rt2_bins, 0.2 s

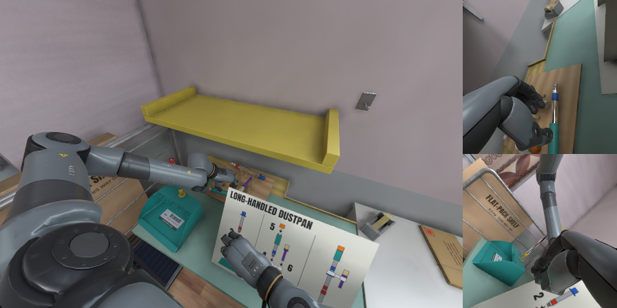R 293 150 1004, 32 59 -74, 12 75 65, 0, tips 14 41 121, 24 49 124, 6 52 125, -13 51 121. L 548 302 917, 15 13 -98, -70 72 -2, 37, tips 17 -20 123, 26 -73 125, 6 -73 124, -15 -73 121. Head 29 38. Camera 126 41 1505, 69 38 -62, 48 -88 0

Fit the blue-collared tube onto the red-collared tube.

0 128 128 128 128 128 128 255 128 128 128 128 128 128 128 128 128 128 128 128 160 122 114 115 117 144 157 128 128 128 128 128 128 128 128 128 128 128 128 128 128
